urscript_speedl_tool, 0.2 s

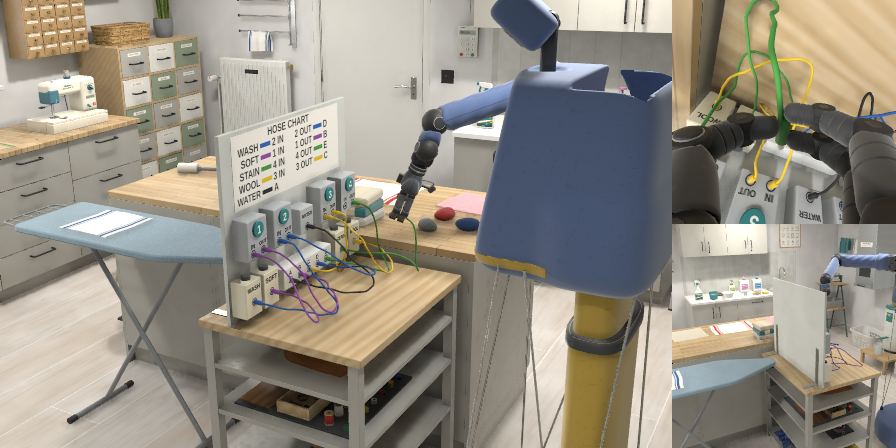R 184 892 2719, -38 92 12, -9 9 -99, 5, tips 0 -16 158, 15 9 162, -15 14 160. Base. Camera 1134, -1 32 95, 100 2 0

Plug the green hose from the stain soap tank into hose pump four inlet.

speedl(in_tool([-0.123, -0.173, 0.004, 0.48, 0.31, 0.77]), a=5)
rq_move(255)
set_thumb([0.000, 0.006, -0.003])
set_index([0.000, -0.007, -0.006])
set_middle([0.000, -0.005, -0.005])
set_base([0.000, 0.000, 0.00])
